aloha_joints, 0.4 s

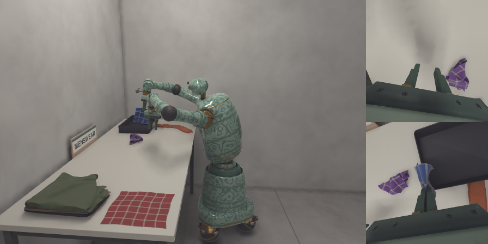R joints 135 14 -93 66 -113 112 14, 662 -69 981, 19 6 -98, 4 -100 -5, 2. L joints 137 54 -96 114 147 -117 0, 509 239 920, 5 -1 -100, 98 -18 5, 37. Torso joints 119. Base. Camera 18 2002 1436, 15 -96 -25, -99 -15 0
[2.398, 0.937, -1.681, 1.997, 2.573, -2.048, 0.004, 0.34, 2.359, 0.248, -1.631, 1.155, -1.974, 1.959, 0.239, 0.02, 0.119, 0.000, 0.000, 0.000]

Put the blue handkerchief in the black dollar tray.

[2.398, 0.937, -1.681, 1.997, 2.573, -2.048, 0.004, 0.34, 2.307, 0.273, -1.609, 1.088, -1.967, 1.883, 0.190, 0.00, 0.119, 0.000, 0.000, 0.000]
